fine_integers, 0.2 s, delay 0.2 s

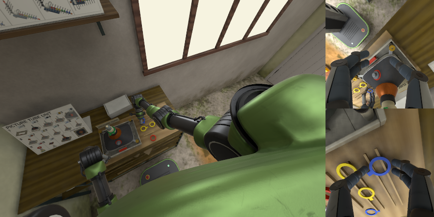R 563 -47 832, 0 0 -100, 95 -32 0, 53, tips 0 -35 145, 12 34 146, -12 35 146. L 349 271 983, 0 0 -100, 76 65 0, 46, tips 0 31 145, 12 -31 147, -12 -31 146. Base. Camera 95 -29 1730, 47 -23 -85, -43 -90 0
56260,-4692,83153,25470,18375,-22,5275,0,-3537,14509,1151,3443,14629,-1152,3454,14643,34900,27070,98276,13144,28526,-78,4559,0,3148,14489,1152,-3149,14658,-1151,-3093,14618,0,0,0

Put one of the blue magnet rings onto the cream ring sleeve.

56211,-4689,82577,25468,18376,12,5301,0,-3563,14512,1151,3396,14639,-1151,3489,14651,34877,27063,98285,13152,28511,-80,4571,0,3154,14484,1151,-3139,14665,-1152,-3149,14605,5,-4,-3
